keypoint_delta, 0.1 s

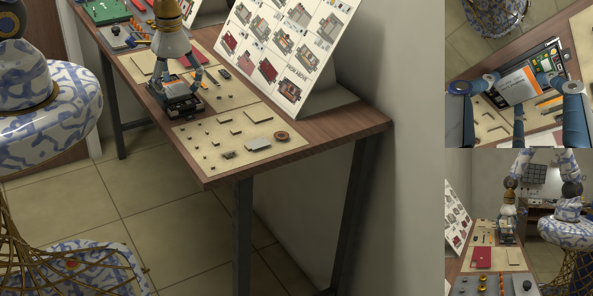R -124 596 1047, 0 100 -1, 54 0 84, 69, tips 0 -44 146, 35 20 146, -38 21 146. Base. Camera 1436, -1 60 80, 100 2 0

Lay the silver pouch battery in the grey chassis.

R500500500498500496502500504t500498500i501501501m498501500 B500500500
